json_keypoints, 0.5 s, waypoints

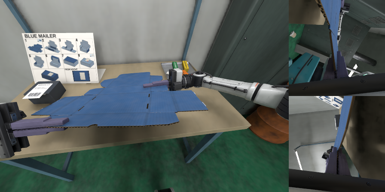R 529 -65 110, -1 100 -7, -26 -7 -96, 3. L 318 181 182, -4 -100 4, 56 1 83, 3. Base. Head -7 44. Camera 152 -10 416, 72 -9 -69, -13 -99 0
{"right": {"points": [530.1, -185.1, 118.7, 532.3, -64.6, 121.2, 526.5, -66.2, 99.3]}, "left": {"points": [322.5, 301.0, 178.1, 323.9, 181.3, 191.8, 311.1, 181.1, 172.8]}, "base": [0.0, 0.0, 0.000], "head": [-0.126, 0.762]}

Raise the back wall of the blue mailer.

{"right": {"points": [542.4, -188.2, 134.0, 534.5, -68.2, 127.7, 539.1, -70.6, 108.3]}, "left": {"points": [338.6, 281.7, 186.8, 339.5, 161.3, 185.3, 323.1, 163.0, 174.0]}, "base": [-0.1, 0.0, 0.000]}
